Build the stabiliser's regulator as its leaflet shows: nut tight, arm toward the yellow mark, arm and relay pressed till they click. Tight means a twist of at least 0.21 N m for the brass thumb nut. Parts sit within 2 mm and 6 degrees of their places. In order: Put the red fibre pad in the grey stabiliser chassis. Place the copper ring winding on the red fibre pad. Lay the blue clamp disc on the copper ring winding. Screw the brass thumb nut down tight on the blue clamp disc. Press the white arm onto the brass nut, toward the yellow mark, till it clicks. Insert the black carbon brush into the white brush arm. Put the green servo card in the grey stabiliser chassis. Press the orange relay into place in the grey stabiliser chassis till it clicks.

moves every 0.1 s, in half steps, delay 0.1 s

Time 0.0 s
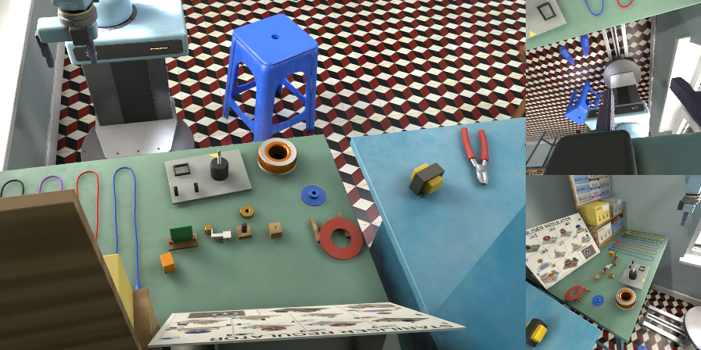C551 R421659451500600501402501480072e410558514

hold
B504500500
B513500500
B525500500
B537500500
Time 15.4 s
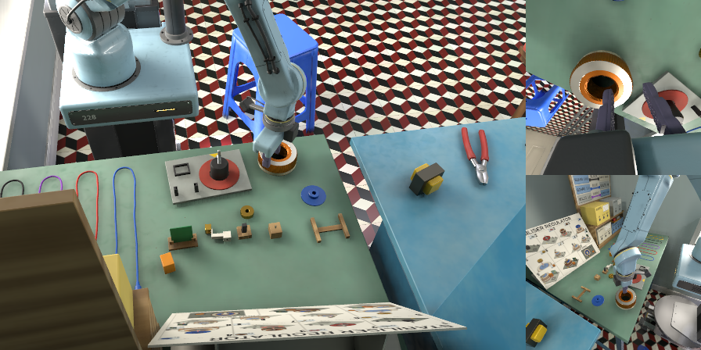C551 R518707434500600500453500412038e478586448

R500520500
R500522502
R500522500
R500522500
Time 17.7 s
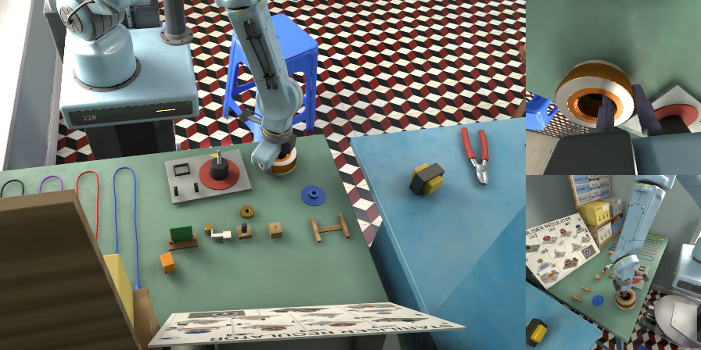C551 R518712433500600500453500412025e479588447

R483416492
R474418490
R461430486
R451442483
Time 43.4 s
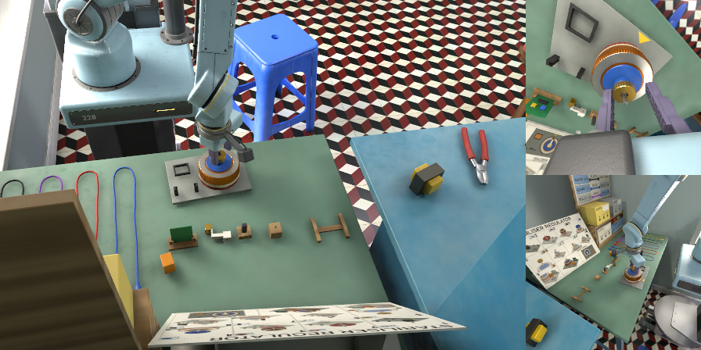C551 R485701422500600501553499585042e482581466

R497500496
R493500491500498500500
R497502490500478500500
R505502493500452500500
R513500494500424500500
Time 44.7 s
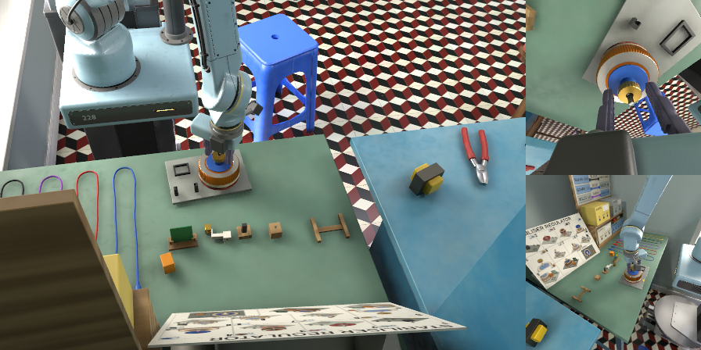C551 R492701423500600501407500536042e471577454

R499500520500388500500
R497500519500390500500
R492500517500388500500
R488500516500388500500
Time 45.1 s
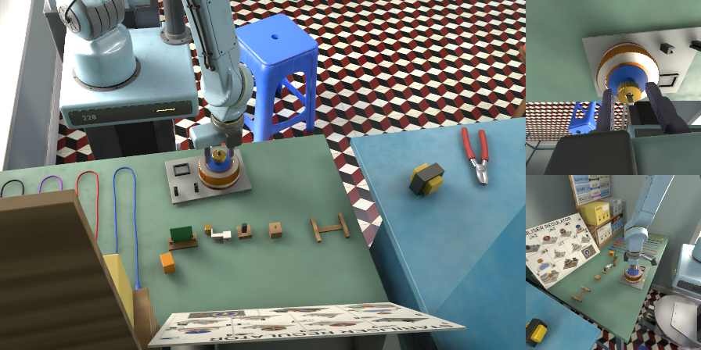C551 R491701428500600501418500442042e464575448

R486500512498388500500
R483500509498388500500
R481500505500390500500
R480500501500386500500
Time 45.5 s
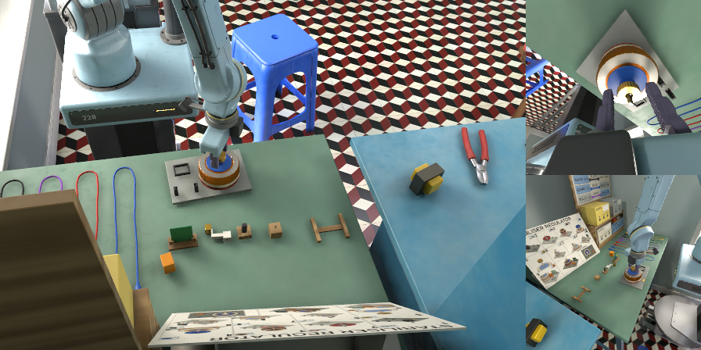C551 R487701430500600500491500400042e458574443

R479500497500388500500
R481500493500388500500
R482500489500388500500
R486500486500386500500
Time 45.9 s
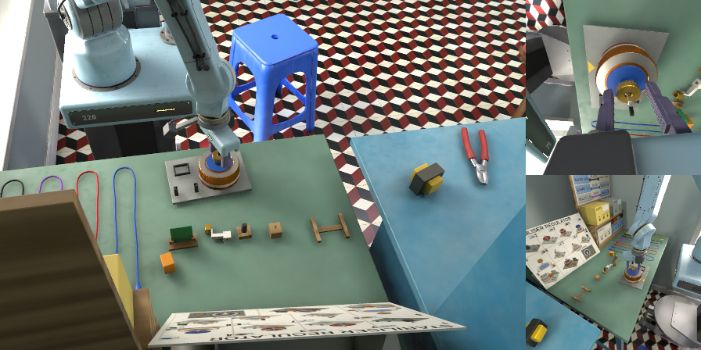C551 R483701428500600500571500429042e451575436

R489500483500388500500
R495500482500398500500
R498502484500418500500
R502502490500448500500
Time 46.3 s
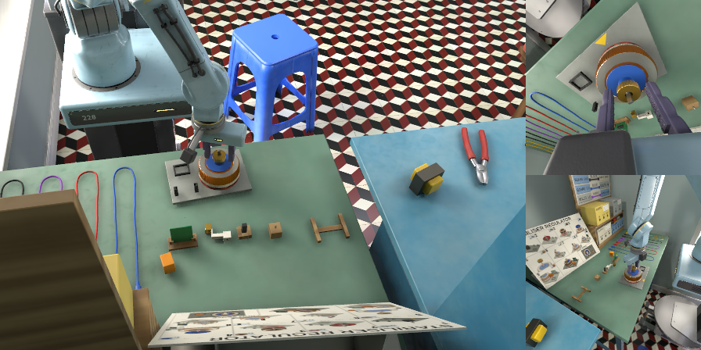C551 R482701425500600500600500498042e443578428

R510500497500480500500
R510500501
R504500501
hold
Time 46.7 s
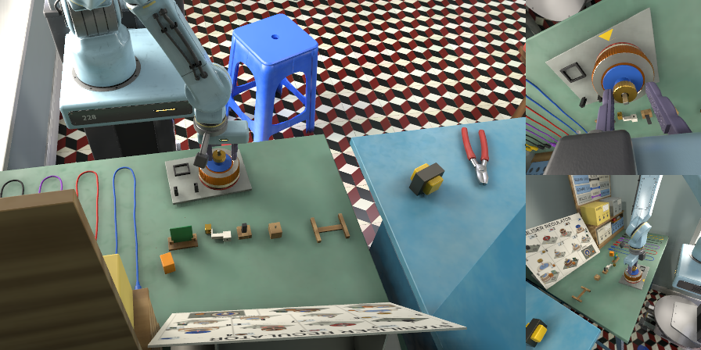C551 R483701424500600500600500507042e443578427

hold
R502500500500500500460
R502500500500500500460
R502500500500500498460
hold
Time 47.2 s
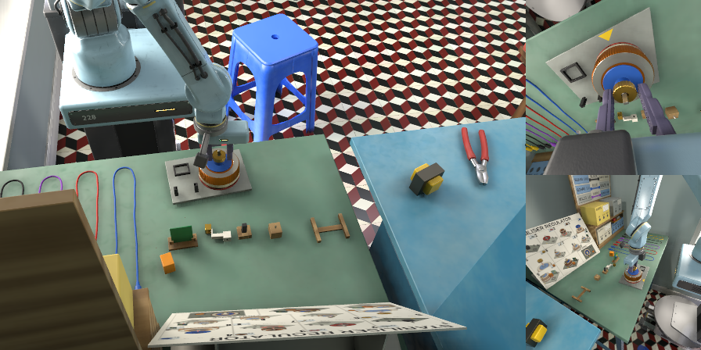C551 R483701424500600500600500507030e443578427

hold
hold
R500500502500506500500
R501500504500532500500
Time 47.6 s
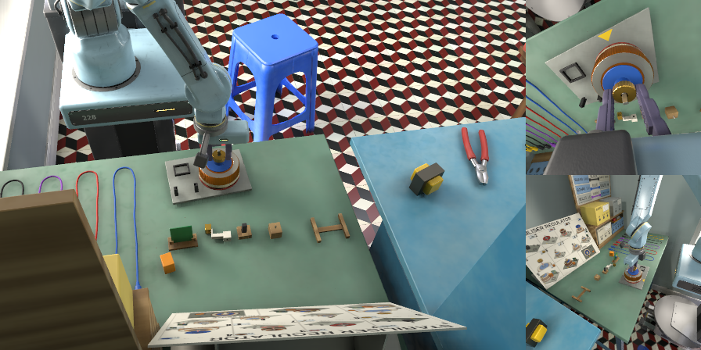C551 R483701424500600500600500506029e443578427

R501500508502562500500
R504500512502588500500
R506500513500604500500
R510500513500612500500
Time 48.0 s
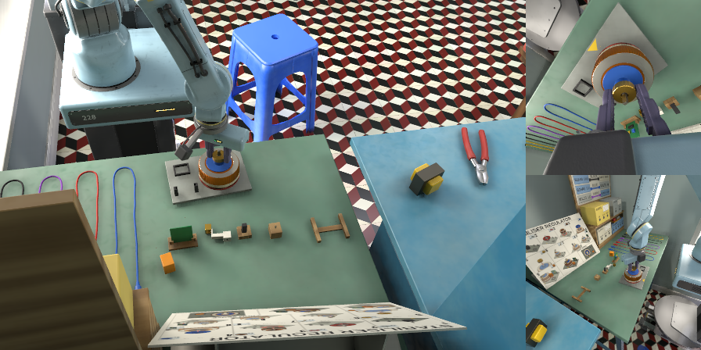C551 R483701427500600500584500446029e448576432

R512500510500616500500
R513500508500612500500
R515500504500612500500
R516500502500616500500
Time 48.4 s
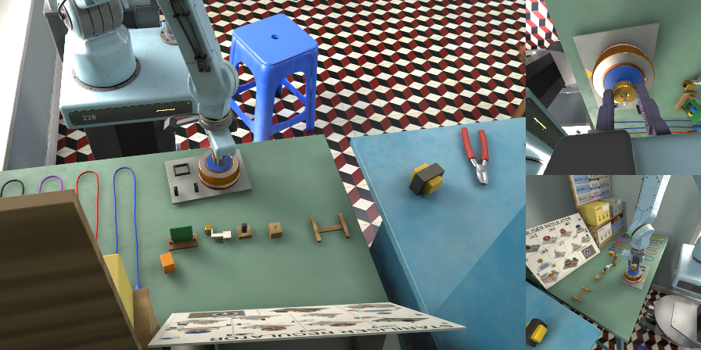C551 R485701428500600500524500403029e454575438

R518500497500614500500
R517500493500616500500
R515500492500614498500
R512500488500612498500
